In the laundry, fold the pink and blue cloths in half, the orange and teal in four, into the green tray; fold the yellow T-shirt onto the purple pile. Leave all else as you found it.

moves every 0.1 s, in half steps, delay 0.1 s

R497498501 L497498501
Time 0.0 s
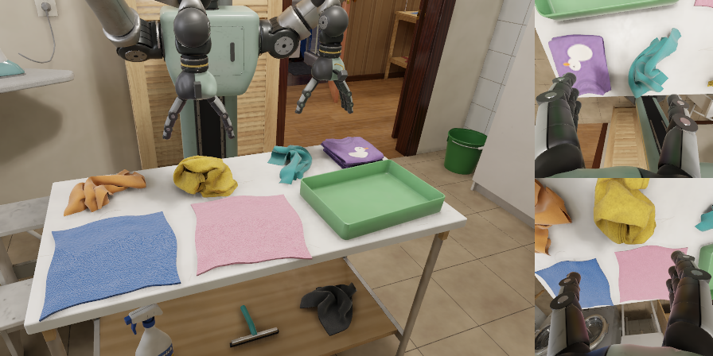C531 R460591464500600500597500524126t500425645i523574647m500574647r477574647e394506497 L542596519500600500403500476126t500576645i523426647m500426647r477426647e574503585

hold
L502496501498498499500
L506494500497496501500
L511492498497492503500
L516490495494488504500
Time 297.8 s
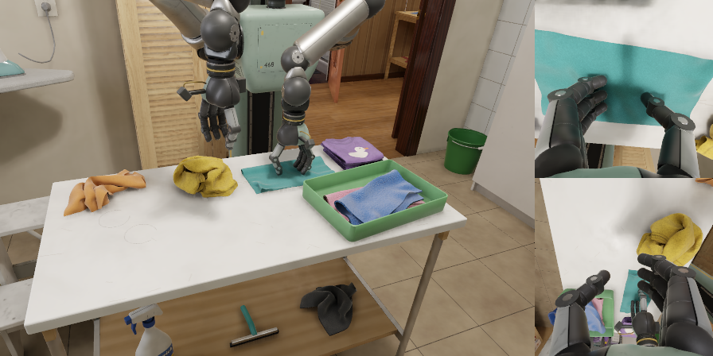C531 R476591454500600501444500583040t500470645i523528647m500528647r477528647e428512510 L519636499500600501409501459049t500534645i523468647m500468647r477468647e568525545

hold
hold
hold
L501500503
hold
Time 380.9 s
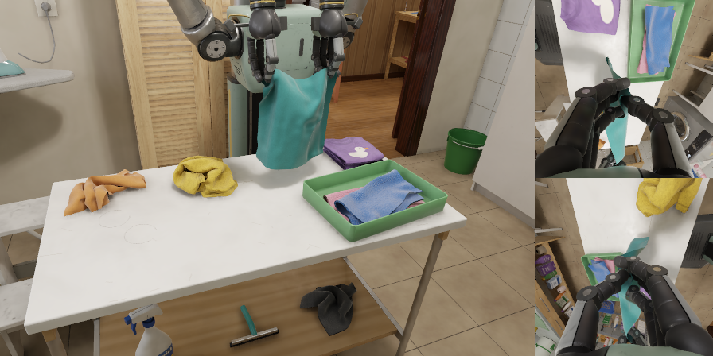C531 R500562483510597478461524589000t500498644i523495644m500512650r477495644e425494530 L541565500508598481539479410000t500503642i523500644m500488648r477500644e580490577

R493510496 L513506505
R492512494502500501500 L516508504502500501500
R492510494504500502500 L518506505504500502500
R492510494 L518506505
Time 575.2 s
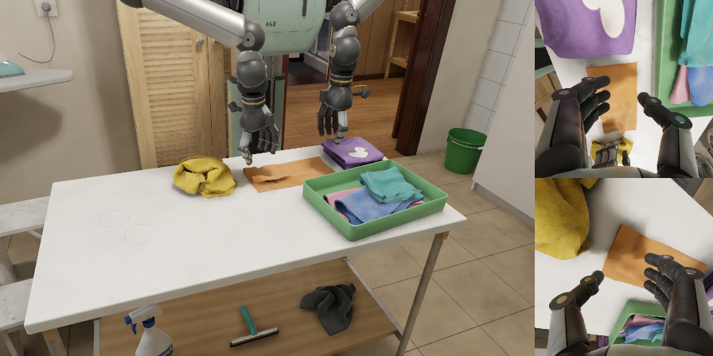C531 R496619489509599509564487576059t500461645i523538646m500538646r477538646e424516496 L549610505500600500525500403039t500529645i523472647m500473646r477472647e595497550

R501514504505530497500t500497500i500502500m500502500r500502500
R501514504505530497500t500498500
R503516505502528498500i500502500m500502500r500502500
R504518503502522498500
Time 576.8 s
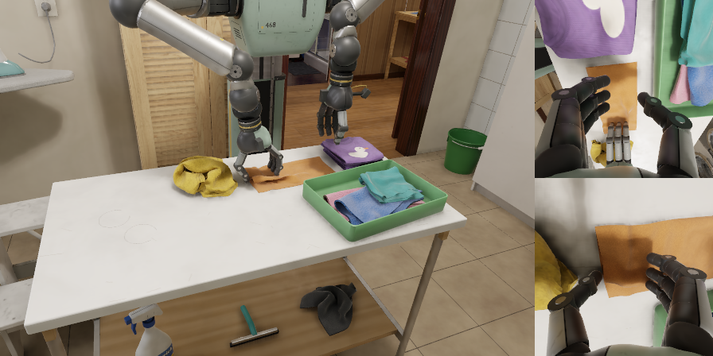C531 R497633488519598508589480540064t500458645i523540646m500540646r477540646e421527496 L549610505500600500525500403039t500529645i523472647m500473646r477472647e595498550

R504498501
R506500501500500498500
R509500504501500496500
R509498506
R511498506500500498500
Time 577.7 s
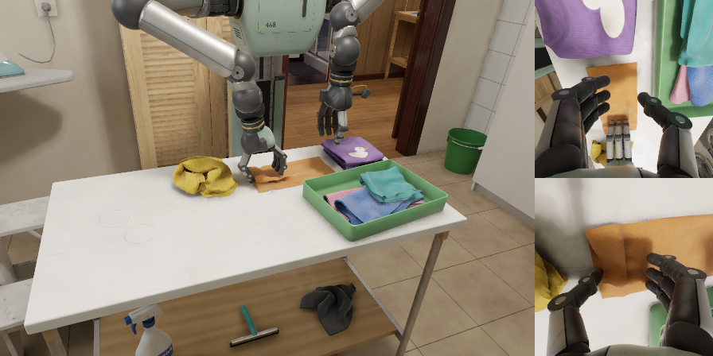C531 R500634488521597509589477540064t500458645i523540646m500540646r477540646e421528496 L549610505500600500525500403039t500529645i523472647m500473646r477472647e595498550

R511496506
R511496506500500498500
R511496506
R509496506500500498500
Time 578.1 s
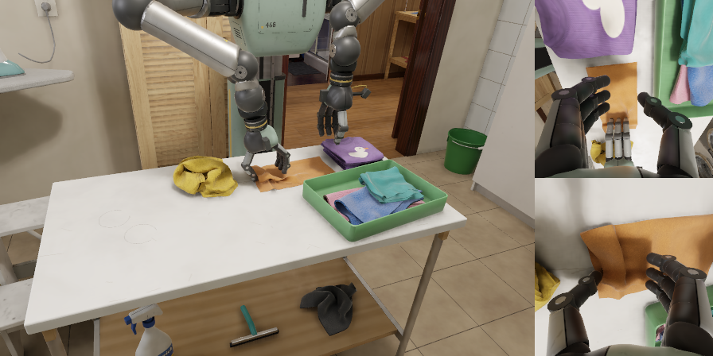C531 R503633490523597510589475539064t500458645i523540646m500540646r477540646e422529495 L549610505500600500525500403039t500529645i523472647m500473646r477472647e595498550

R507498506
hold
R502498502
hold
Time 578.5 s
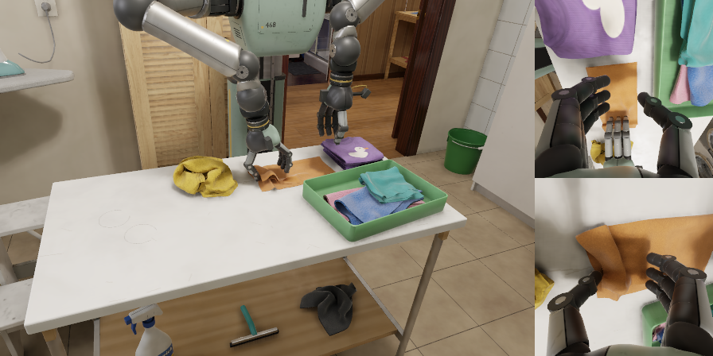C531 R504633490523597510588475539064t500458645i523540646m500540646r477540646e423529495 L549610505500600500525500403039t500529645i523472647m500473646r477472647e595498550

hold
R498498502
R494498501
R488498498
R487498495
R487498495
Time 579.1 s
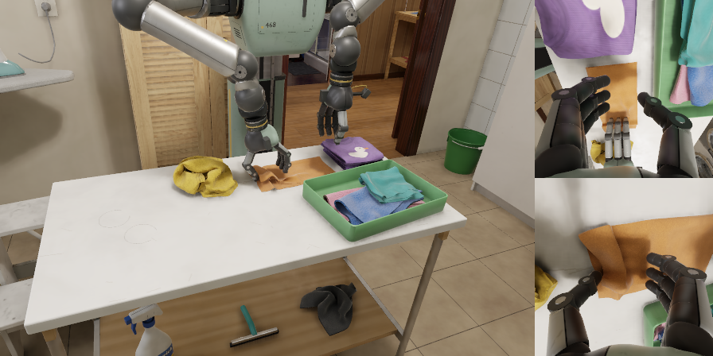C531 R503633490523597510588475539064t500458645i523540646m500540646r477540646e422529496 L549610505500600500525500403039t500529645i523472647m500473646r477472647e595498550

R486498497
R490498498
R494498499
hold
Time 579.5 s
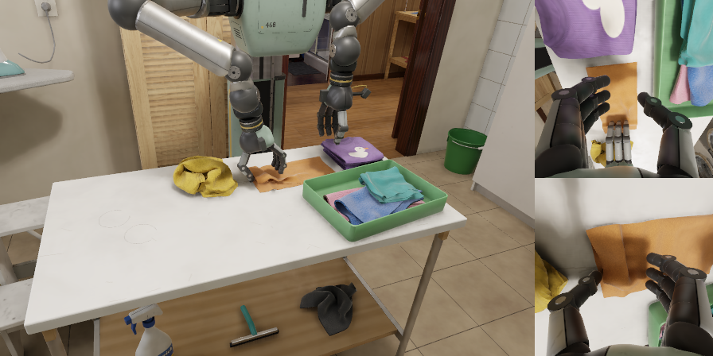C531 R500633489523597510588475539064t500458645i523540646m500540646r477540646e419529497 L549610505500600500525500403039t500529645i523472647m500473646r477472647e595498550

hold
hold
R500484502500498500500e502486498 L500498502500504500500t500501500i500499500m500499500
R496470501500494500500 L499498504500508500500t500502500i500498500m500498500r500499500
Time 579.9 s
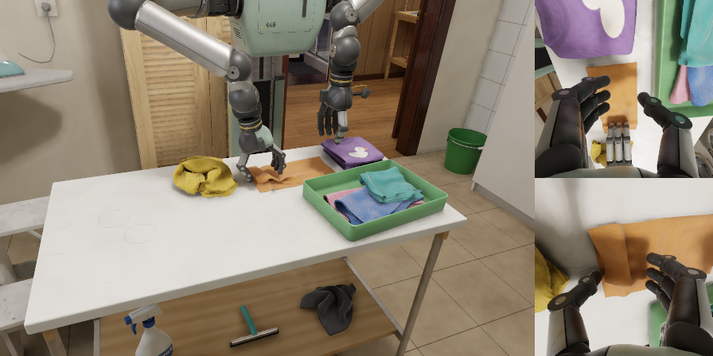C531 R499633488523597510588475539064t500458645i523540646m500540646r477540646e419529497 L549610505500600500524500403039t500529645i523472647m500473646r477472647e595498550

R494456499500492500500 L499500504500512500500
R490448498500492500500 L499500506500514500500r500498500
R489446494500488502500 L497498504500518500500t500502500i500499500m500498500r500498500
R487454493498484502500 L495498503500522500500i500499500
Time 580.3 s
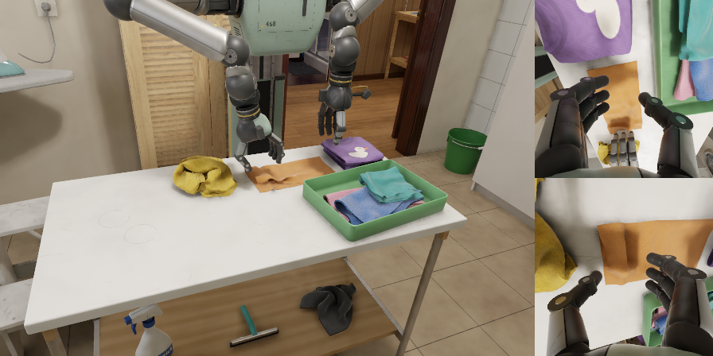C531 R497623487523597511586474545064t500458645i523540646m500540646r477540646e417524498 L548610505500600500515500401043t500531645i523470647m500471646r477471647e595497549

R486460489495480503500 L494500501498526500500t500502500i500498500m500498500r500498500e484492497
R482462486493474503500 L494502501498530500500
R479464481491470502500 L491506502500534500500t500502500i500498500m500498500r500498500
R476466479491470504500 L487508501500534500500
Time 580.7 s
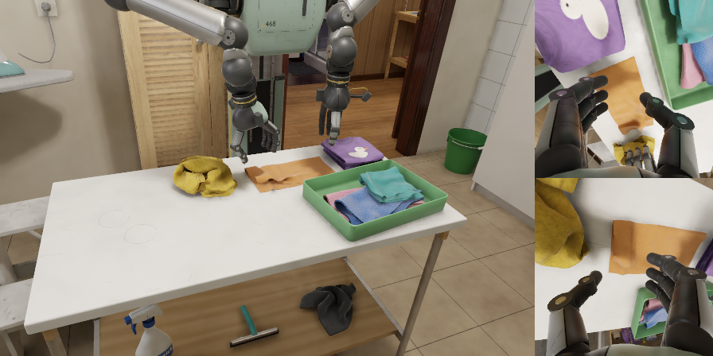C531 R494614484520597511577478560064t500458645i523540646m500540646r477540646e415519499 L547611505500600500494500400046t500533645i523469647m500469646r477469647e592495549

R474470478491472504500 L485510501500534500500t500502500i500498500m500498500
R476474479491472504500 L484510501500532500500r500499500
R475476481491472504500e501478504 L482510500498532500500t500502500r500498500
R477478483491472502500 L484510499498532500500i500499500m500498500
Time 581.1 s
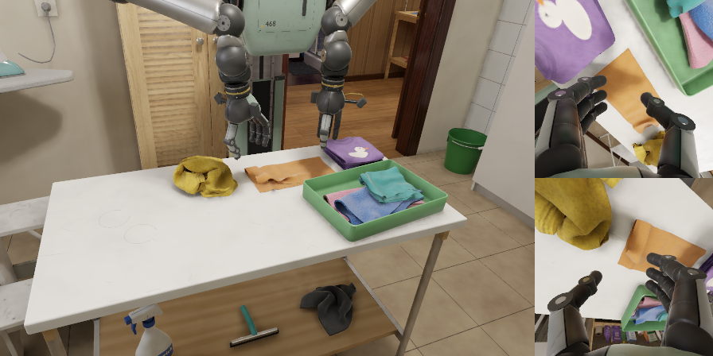C531 R488608479515599508562484577064t500458645i523540646m500540646r477540646e413515501 L543614505500600500468500405049t500534645i523467647m500467646r477468647e588495547

R480482486492470500500 L484510499500532500500i500499500
R480484490492468498500 L482510500500530500500t500502500i500498500r500499500
R479486492493468494500 L480512500500530500500r500499500
R481488494495468493500 L478512499500528500500m500499500r500498500e482522486
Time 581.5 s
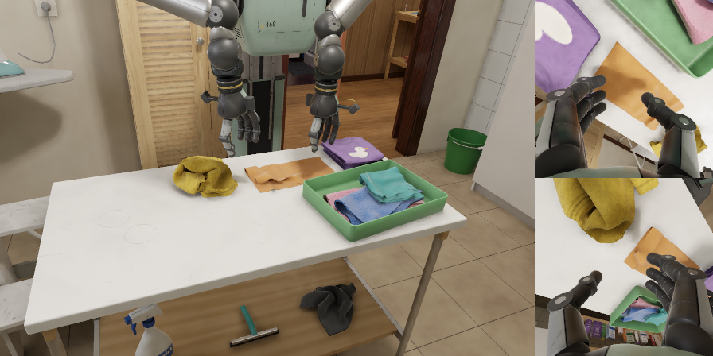C531 R483604475514599505542489590064t500458645i523540646m500540646r477540646e411512503 L539616504500600500446500416052t500536645i523466647m500466646r477466647e583496546

R481488494497470493500 L476512499500526498500e482524486
R483488492495468493500 L476512497500528498500t500501500i500499500m500499500e480526486
R483490494495468493500 L476512497500528500500e482528486
R485490495495468493500 L474514499500528500500t500502500i500499500m500498500r500499500e482532486
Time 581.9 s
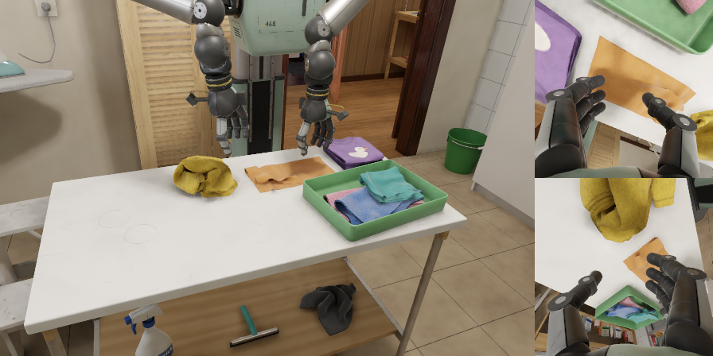C531 R479602474518598506518490598064t500458645i523540646m500540646r477540646e406512506 L534619503501600501429502429054t500536645i523465646m500465646r477465647e579500543

R485490495495468493500 L472514498500526498500i500499500e480536486
R485492495497468495500 L470514496500526498500i500498500r500499500e476534487
R486494497497468495500 L470514496500528500500r500499500e474530488
R488496498495470493500 L470514498500528500500i500499500e476534489
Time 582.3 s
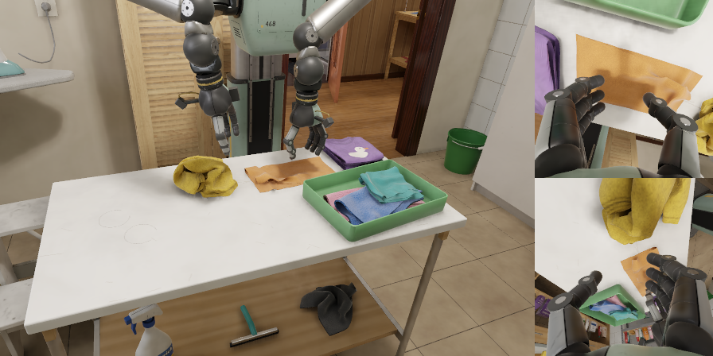C531 R475601472521597509493493599064t500458645i523540646m500540646r477540646e403512508 L527623501502600501416503446056t500538645i523464646m500464646r477464647e575507540

R490496498497474493500 L474510499500522500500e477528491
R494496501497482495500 L482508500500514500500e479520494
R498496502498492500500 L492504500500508500500e491514496
R501498504500498500500
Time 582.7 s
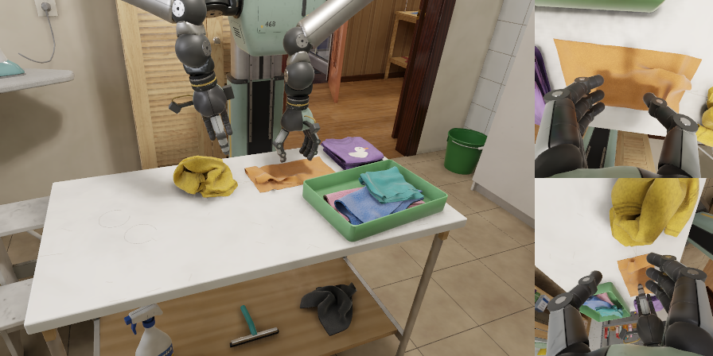C531 R473601471524597510476496597064t500458645i523540646m500540646r477540646e401513510 L522625501503600501409503459057t500538645i523463646m500464646r477464646e571512539

R503498505 L502498502
hold
L500500502
L498510502e495518497
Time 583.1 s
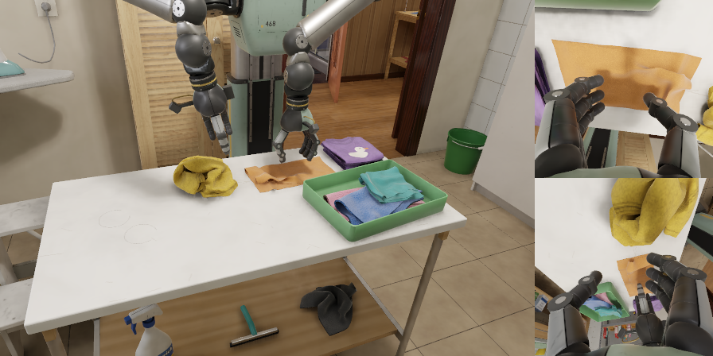C531 R473601471524597510475496597064t500458645i523540646m500540646r477540646e401513510 L522625501503600501409503459057t500538645i523463646m500464646r477464646e571513538

L497522504e501538494
L495528505
L495526503
L495528503e491534496
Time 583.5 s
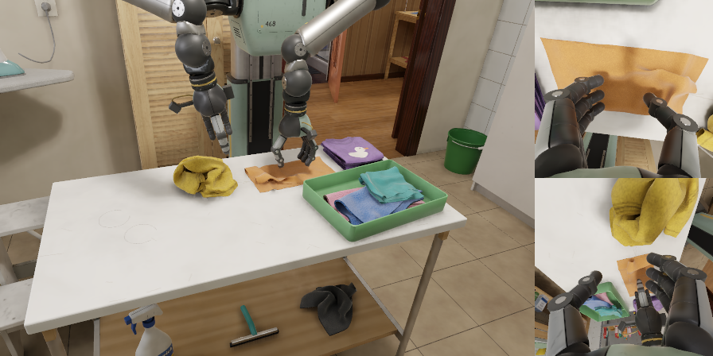C531 R473601471524597510476496597064t500458645i523540646m500540646r477540646e401513510 L521630501503600502409503459057t500538645i523463646m500464646r477464646e571518538

L495526503e495540497
L497514504e496528499
hold
L502498502
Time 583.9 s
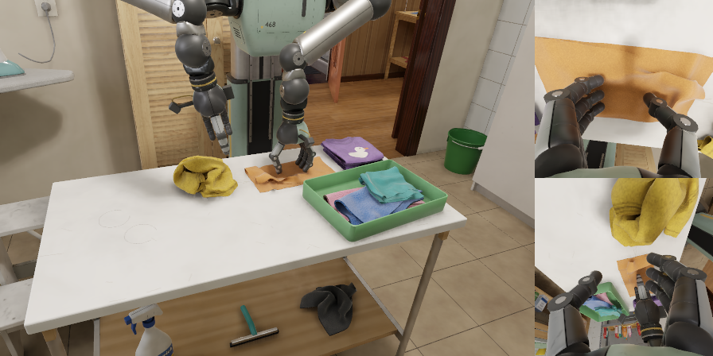C531 R473601471524597510476496597064t500458645i523540646m500540646r477540646e401513510 L520635501503600502409503459057t500538645i523463646m500464646r477464646e570525537

hold
L502500502
L502502502
L502504502
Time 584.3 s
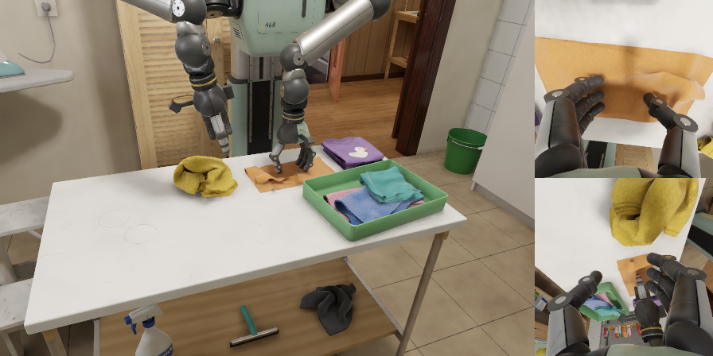C531 R473601471524597510476496597064t500458645i523540646m500540646r477540646e401513510 L520635501503600501409503459057t500538645i523463646m500464646r477464646e570525537

L502506502
L502506502
L499506504
L499506504
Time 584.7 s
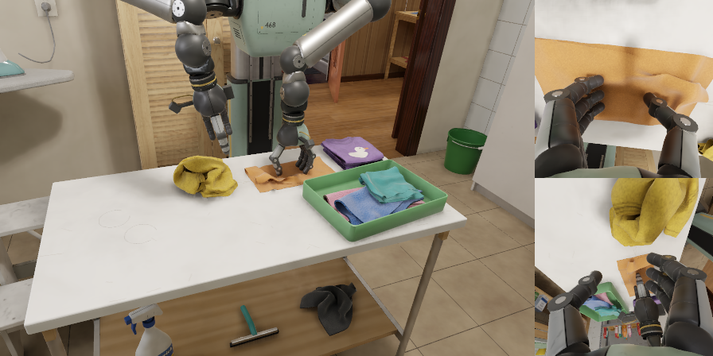C531 R473601471524597510476496597064t500458645i523540646m500540646r477540646e401513510 L520637500503600501409503459057t500538645i523463646m500464646r477464646e570526537

hold
hold
hold
L502502502500500498500
L502504502t500499500i500502500m500501500r500502500
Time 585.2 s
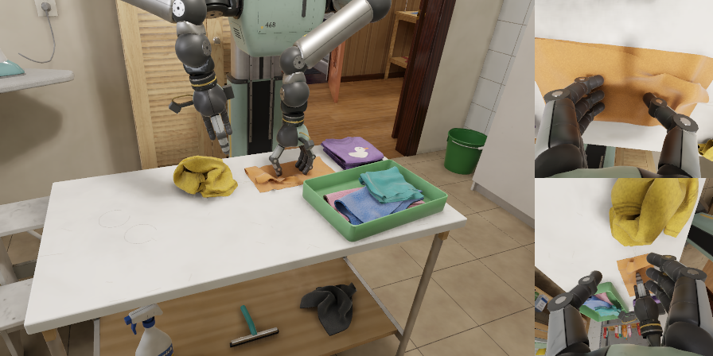C531 R473601471524597510476496597064t500458645i523540646m500540646r477540646e401513510 L520637500502600501409502459056t500537645i523463646m500464646r477464646e570526537

Lt500497500
Lt500493500i500504500m500504500r500504500
Lt500489499i500505500m500506500r500505500
Lt500488498i500506499m500506499r500506499
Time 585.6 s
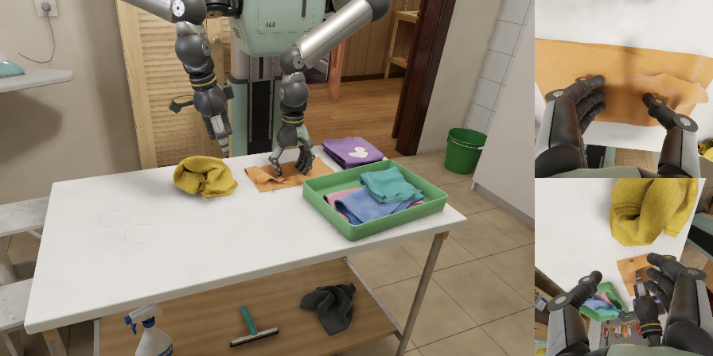C531 R473601472524597510476496597064t500458645i523540646m500540646r477540646e401513510 L519637500502600501409502459054t500536644i523465646m500465646r477465647e570526537

Li500506499m500505499r500506499
Lm500504500
Lt500499500i500501500m500501500r500502500
Lt500505502i500499501m500499501r500499501
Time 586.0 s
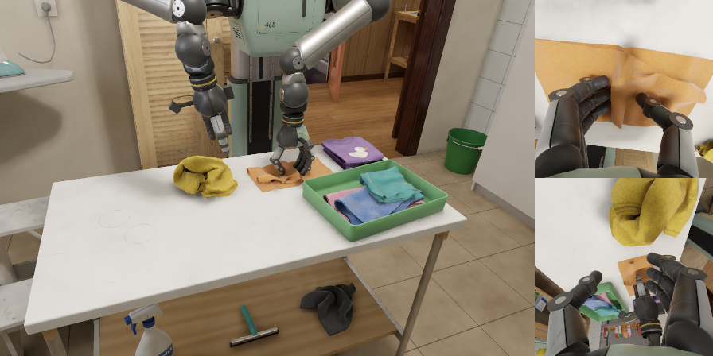C531 R473601471524597510476496597064t500458645i523540646m500540646r477540646e401513510 L520637500503600501409503459038t500526643i523470646m500470645r477471646e570526537

L501502504t500508502i500497501m500497501r500497501
Lt500508502m500497501r500497501
Lt500509502i500497501m500497501r500497501
Lt500508502r500497500
Lt500508502m500498500
Lt500506502i500501500m500499500r500499500
Lt500506502i500501500m500501500r500501500
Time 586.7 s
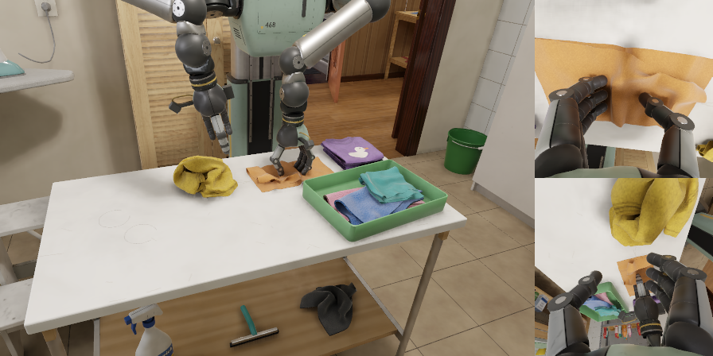C531 R473601472524597510476496597064t500458645i523540646m500540646r477540646e401513510 L520637500503600501409503459046t500531644i523468647m500468647r477468647e570526537

Lt500502501i500502500
Lt500500501m500501500
Lt500495499i500504499m500503499r500503499
Lt500490498i500506499m500506499r500506499
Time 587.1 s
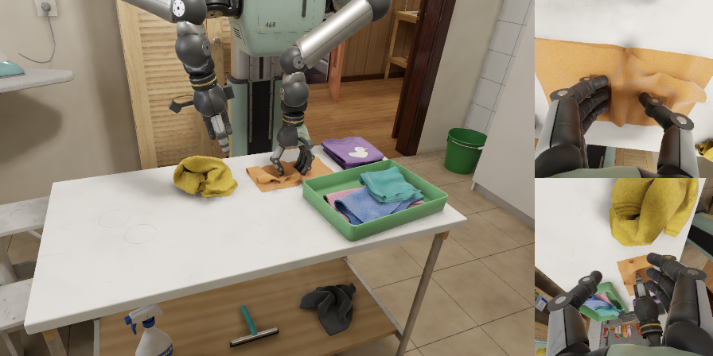C531 R473601472524597510476496597064t500458645i523540646m500540646r477540646e401513510 L520637500503600501409503459044t500531645i523470647m500469647r477469647e570526537

Lt500487497i500508499m500507499r500507499
Lt500488497i500507499m500506499r500506499
Lm500505499r500505499
Lt500498500m500503500r500503500
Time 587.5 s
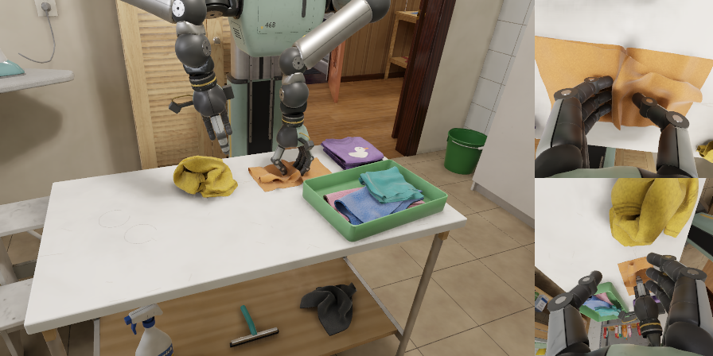C531 R473601471524597510476496597064t500458645i523540646m500540646r477540646e401513510 L520637500503600501409503459026t500519642i523477646m500476645r477475645e570526537

Lt500501502r500501501
R500498502 Lt500503502i500501501m500500501
Lt500503502i500500501
Lt500505502i500499501m500499501r500499501
Lt500507502i500498501m500498501r500498501
Lt500508502i500497501m500497501
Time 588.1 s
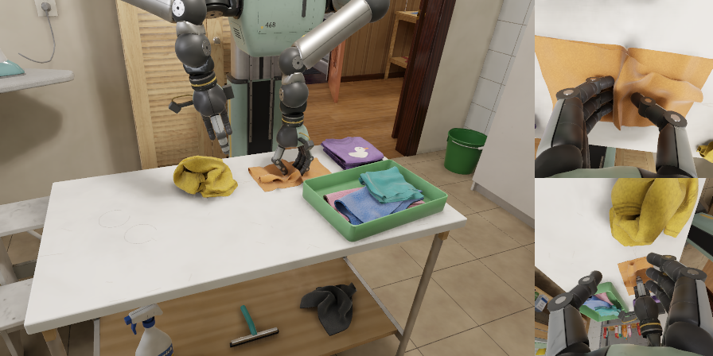C531 R473600471524597510475496597064t500458645i523540646m500540646r477540646e401513510 L520637500503600501409504459025t500519643i523478646m500477646r477477646e569526537

Lt500508502i500496501
Lt500508502i500496500m500497500r500498500
Lt500508502r500497500
Lt500509502i500497500
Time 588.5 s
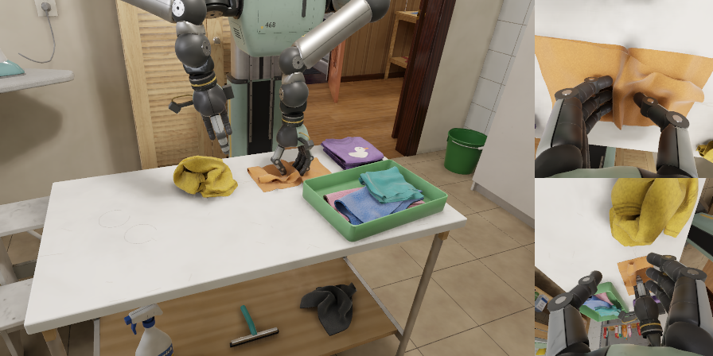C531 R473600471524597510476496597064t500458645i523540646m500540646r477540646e401513510 L520637500503600501409503459031t500523644i523475647m500475646r477475646e569526537

Lt500505501i500501500m500501500r500501500
Lt500503501i500500501m500500501r500500501
Lt500497500i500502500m500502500r500502500
Lt500493499i500504499m500504499r500504499
Lt500489497i500506498m500506498r500506498
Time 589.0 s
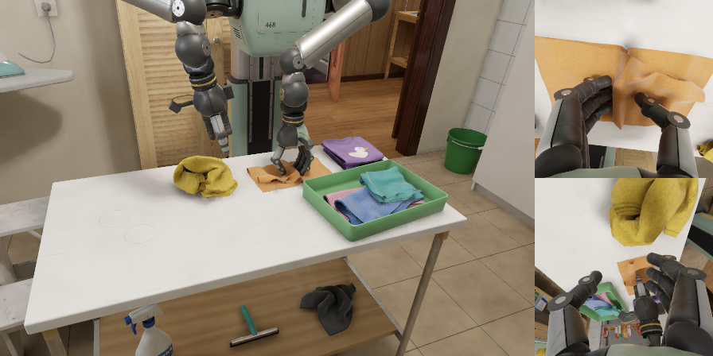C531 R473600471524597510475496597064t500458645i523540646m500540646r477540646e401513510 L520637500503600501409503459032t500524644i523475647m500475647r477475647e570526537

Lt500489497i500506498m500506498r500506498
Li500505499m500505499r500505499
Lt500496499
Lt500499501i500502501m500502501r500502501
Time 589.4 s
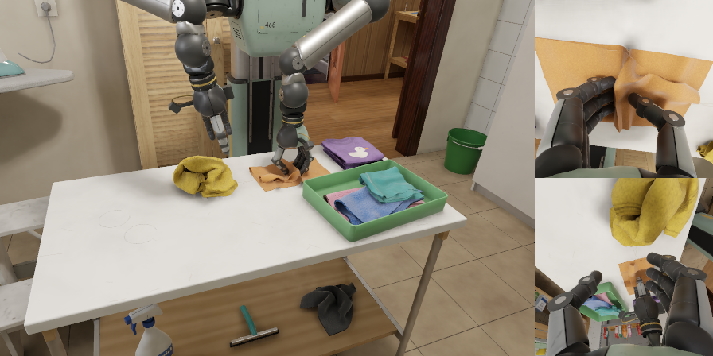C531 R473601471524597510476496597064t500458645i523540646m500540646r477540646e401513510 L520638500503600501409503459015t500514641i523481645m500481645r477481645e569527537

Lt500502502i500500501m500500501r500500501
Lt500503502
hold
Lt500503502
hold
Lt500504502i500499501m500499501r500499501
Lt500505502
Lt500506502
Lt500504502i500500501m500500501r500500501
Li500501500m500501500r500501500
hold
Lt500500501
Lt500496499i500503499m500503499r500503499
Lt500492498i500505499m500505499r500505499
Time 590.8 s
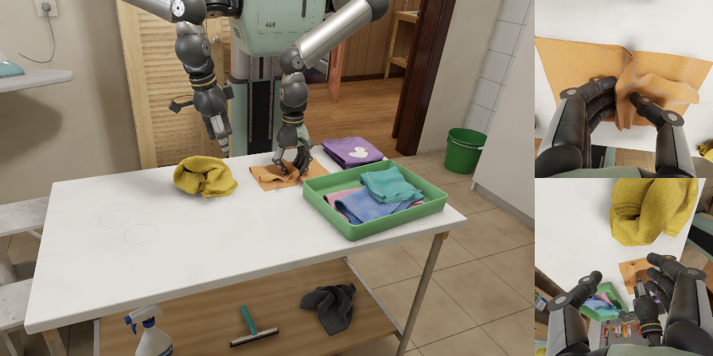C531 R473600471524597510476496597064t500458645i523540646m500540646r477540646e401513510 L520637500503600501409503459018t500517644i523482646m500481646r477481646e569526537

Lt500491497i500506499m500506499r500506499
Lt500492497i500505499m500505499r500505499
Lt500493498i500505499m500505499r500505499
Lm500504499
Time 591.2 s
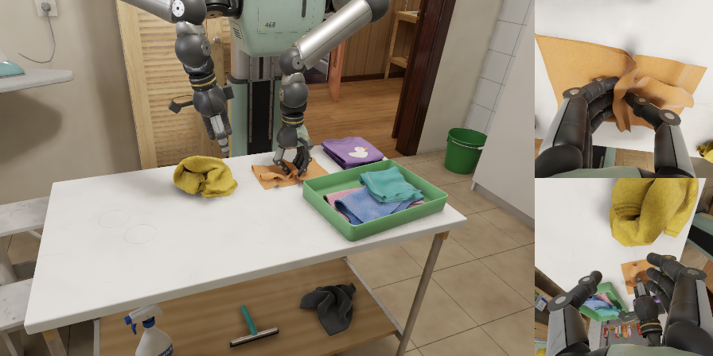C531 R473601471524597510476496597064t500458645i523540646m500540646r477540646e401513510 L520637500503600501409503459006t500509642i523486645m500486645r477486645e569526537

Lt500496499i500503499m500504499r500503499
Li500503499r500503499
Lt500497499i500503500r500503500
Lt500496499m500504499
Lm500505499r500502500
hold
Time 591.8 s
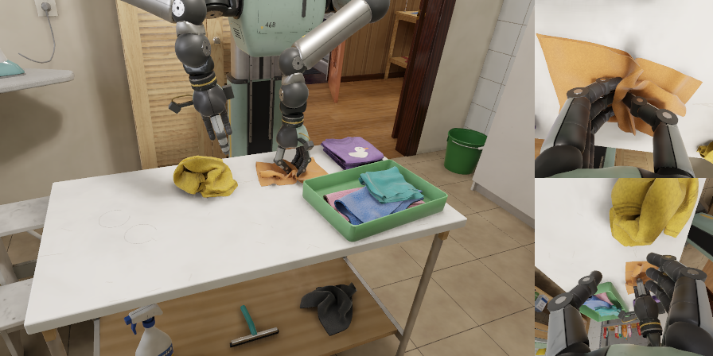C531 R473600471524597510476496597064t500458645i523540646m500540646r477540646e401513510 L520637500503600501409504459001t500506641i523491645m500488645r477491645e569527537

Lt500495498i500502499m500506499r500502499
Lr500503499
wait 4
Li500501500
hold
hold
hold
Li500501500
hold
L501500504
L501498504
L502494502
L502488502m500506498
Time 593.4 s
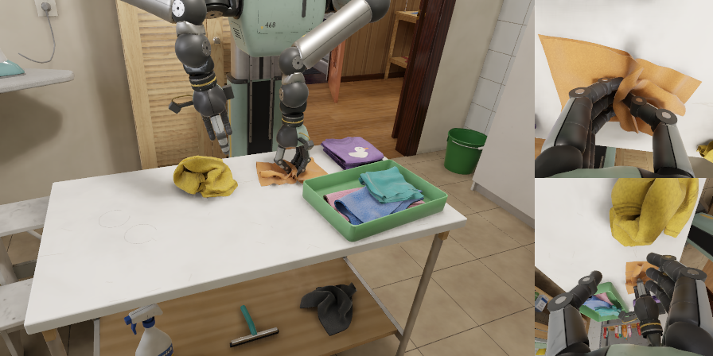C531 R473601471524597510476496597064t500458645i523540646m500540646r477540646e401513510 L520637501503600501409504459000t500506642i523493644m500488646r477492644e569526537

L501482504i500501500
L501478504
L500476502t500494498
L500472502500500502500
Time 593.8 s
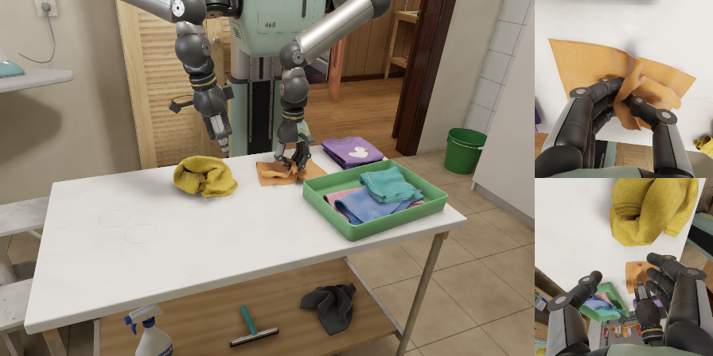C531 R473600471524597510476496597064t500458645i523540646m500540646r477540646e401513510 L520633501503600501409503459000t500506642i523494644m500488646r477493644e570524537

L502468502m500507498
L502466502i500501500r500502500
L502464502
L501460504500500502500
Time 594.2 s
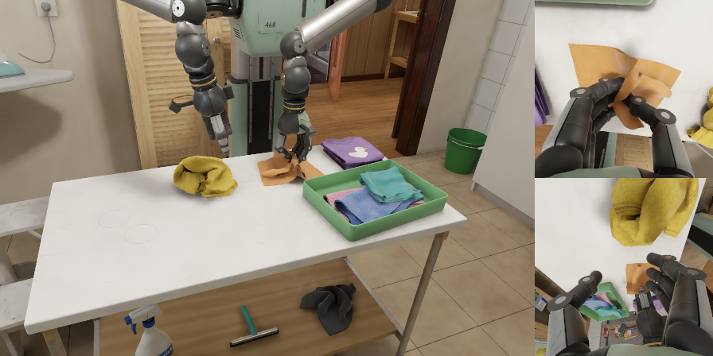C531 R473601471524597510476496597064t500458645i523540646m500540646r477540646e401513510 L520627500503600501409503459000t500505642i523494645m500488646r477493644e572520538

L501456504i500502500m500508498r500502500
L502450502t500494497
L502448502500500502500t500493497
L500444502i500501499m500508497r500502499
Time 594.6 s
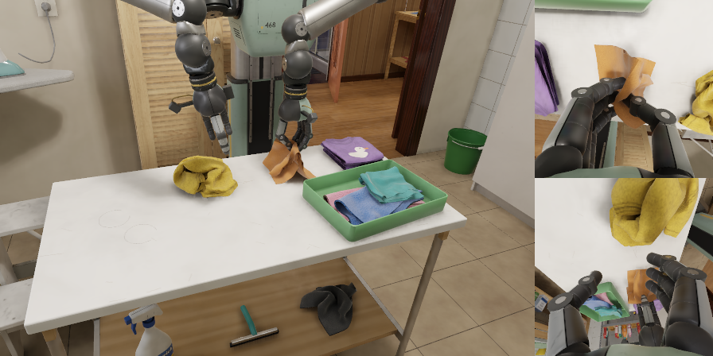C531 R473601471524597510476496597064t500458645i523540646m500540646r477540646e401513510 L520617501502600501409502459000t500506642i523495645m500488647r477494645e574514539

L499440504500500502500i500501499
L501440504m500509497r500502499
L502444502
L501456504500500502500
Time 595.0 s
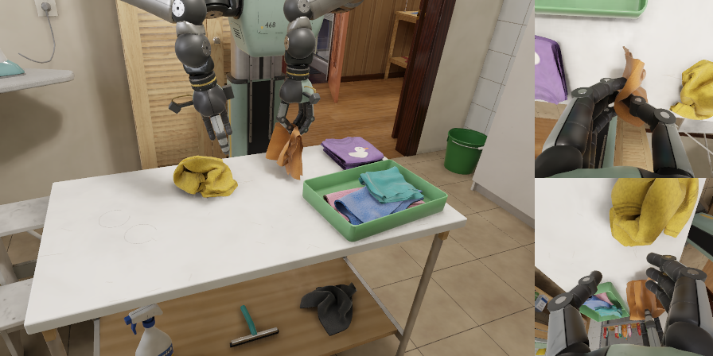C531 R473601471524597510476496597064t500458645i523540646m500540646r477540646e401513510 L520606501500600500409500459000t500505642i523496644m500488647r477495644e576507541

L501470504
hold
hold
hold
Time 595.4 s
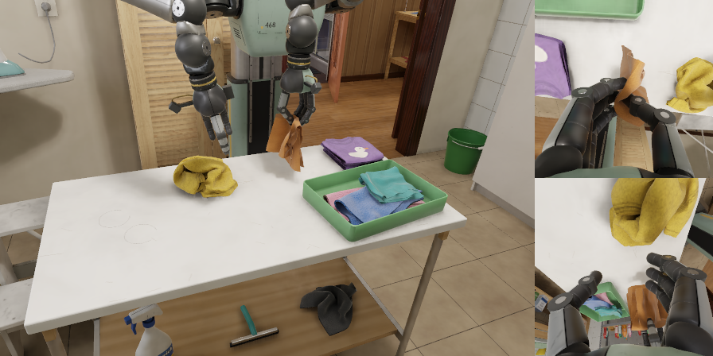C531 R473601471524597510476496597064t500458645i523540646m500540646r477540646e401513510 L520599501500600500409500459000t500505642i523496644m500488647r477495644e578503542

hold
L502498502
hold
hold
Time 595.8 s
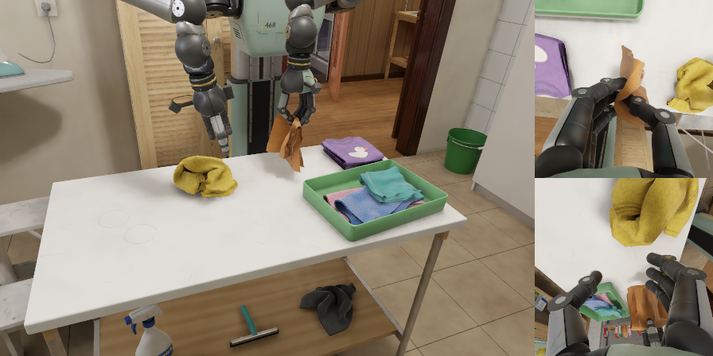C531 R473601471524597510476496597064t500458645i523540646m500540646r477540646e401513510 L520599501500600500409500459000t500505642i523496644m500488647r477495644e577503542

hold
hold
hold
hold
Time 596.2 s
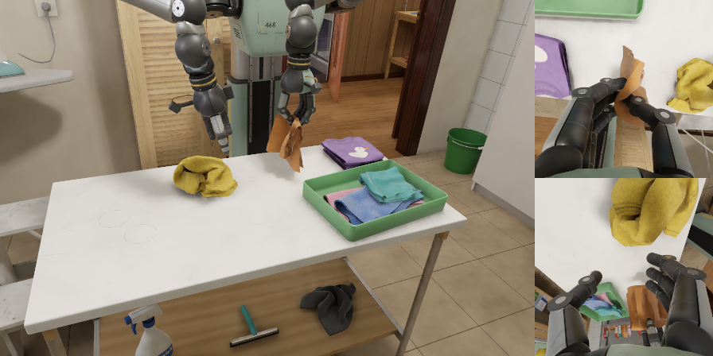C531 R473601471524597510476496597064t500458645i523540646m500540646r477540646e401513510 L520599501500600500409500459000t500505642i523496644m500488647r477495644e577503542

hold
hold
hold
hold
hold
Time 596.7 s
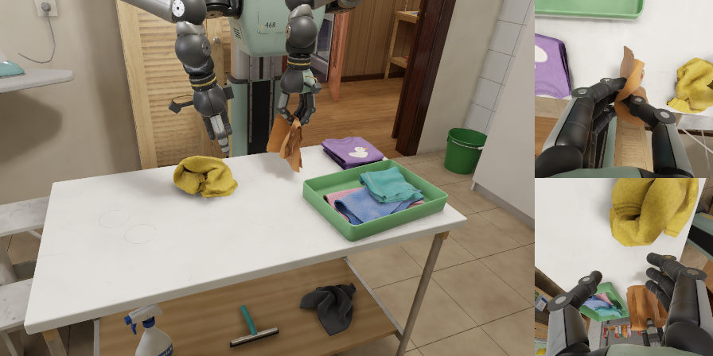C531 R473601471524597510476496597064t500458645i523540646m500540646r477540646e401513510 L520599501500600500409500459000t500505642i523496644m500488647r477495644e577503542

R511502498500492500500
R520506494500484500500
R529510490498478500500
R538512485498472500500e550486467
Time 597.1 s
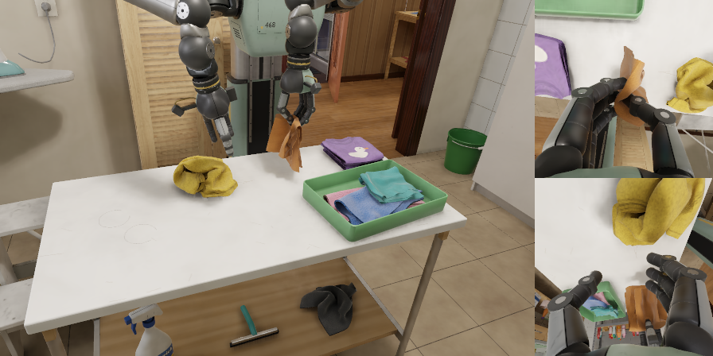C531 R476602470523597512468496595064t500458645i523540646m500540646r477540646e404513508 L520599501500600500409500459000t500505642i523496644m500488647r477495644e577503542

R540512484498470500500e558486465
R540512484498470498500e557492469
R540514486498470498500
R540512484498470500500
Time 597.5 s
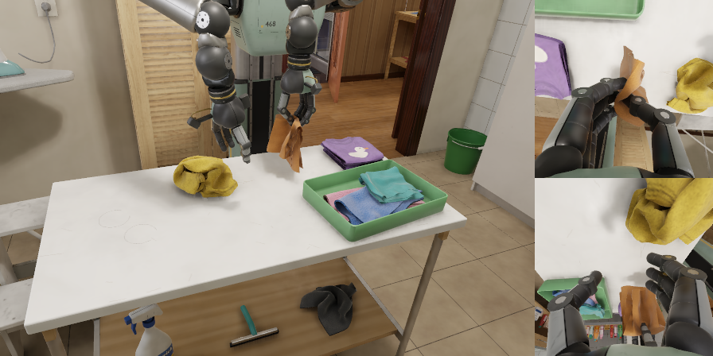C531 R484605466520597516447497585064t500458645i523540646m500540646r477540646e415510501 L520599501500600500409500459000t500505642i523496644m500488647r477495644e577503542

R540514486498468500500e559514471
R540514486498468498500
R540514486498470498500
R540512484498470500500
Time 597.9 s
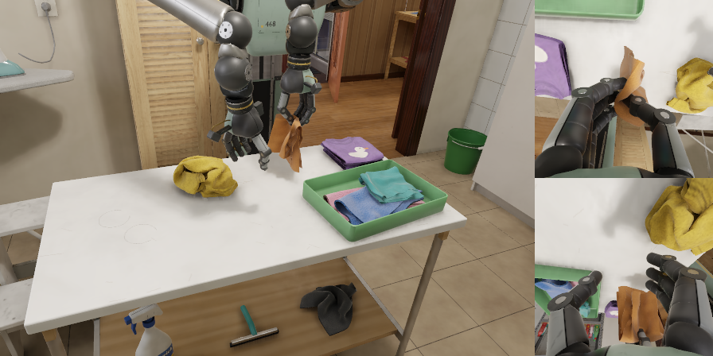C531 R492608463517596520430498571064t500458645i523540646m500540646r477540646e428512495 L520599501500600500409500459000t500505642i523496644m500488647r477495644e577502542

R540512484498470500500
R540514484498470500500
R542514484498470498500
R540512486498470498500
